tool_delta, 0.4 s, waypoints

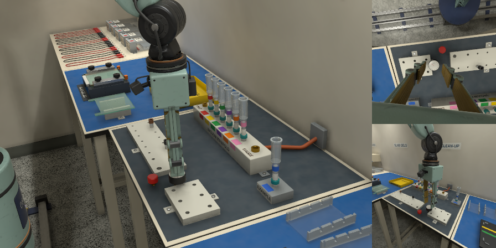R -62 517 871, 0 100 0, -11 0 99, 59. Base. Camera 600, -3 44 90, 100 7 0

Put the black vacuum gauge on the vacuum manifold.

R499500535500500500500 B500500500
